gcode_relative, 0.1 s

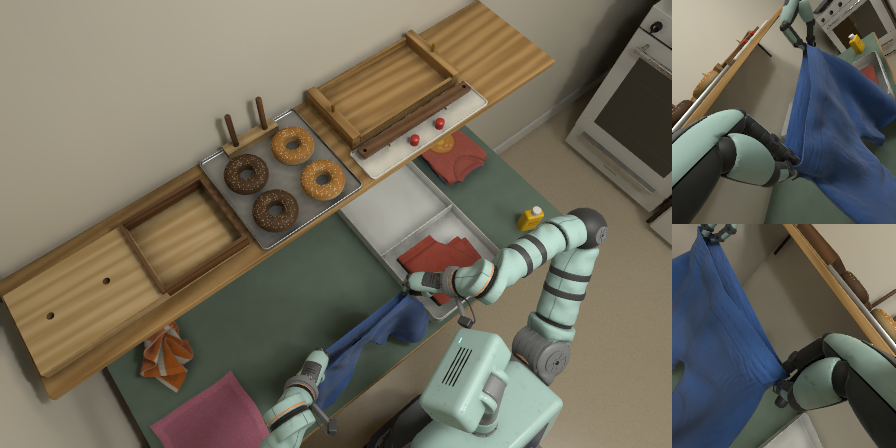R 383 -58 367, 15 9 -99, 83 53 17, 0, tips 12 44 100, 20 48 106, 4 32 99. L 382 201 366, 13 -17 -98, -55 81 -21, 0, tips 9 -36 104, 18 -38 104, 3 -43 106. Base. Camera 187 306 1473, 36 -27 -89, -62 -79 -1

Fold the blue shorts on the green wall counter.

G4 P0
